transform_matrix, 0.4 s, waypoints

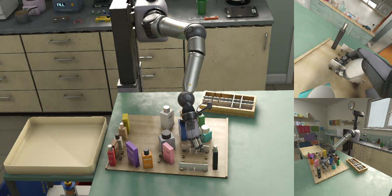R 286 -701 38, 33 -12 -94, -11 -99 8, 13, tips 13 27 104, 20 52 105, 5 53 105, -8 34 55. Base. Camera 268 -1876 1102, -13 81 -57, 99 10 -8
matrix: 0.937 -0.110 0.333 0.286 -0.075 -0.990 -0.116 -0.701 0.342 0.083 -0.936 0.038; gripper: 0.013; thumb: 0.013 0.027 0.104; index: 0.020 0.052 0.105; middle: 0.005 0.053 0.105; ring: -0.008 0.034 0.055
base: 0.000 0.000 0.000

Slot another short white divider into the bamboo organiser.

matrix: 0.937 -0.110 0.332 0.286 -0.076 -0.990 -0.116 -0.701 0.342 0.083 -0.936 0.038; gripper: 0.002; thumb: 0.013 0.032 0.104; index: 0.020 0.045 0.106; middle: 0.005 0.047 0.105
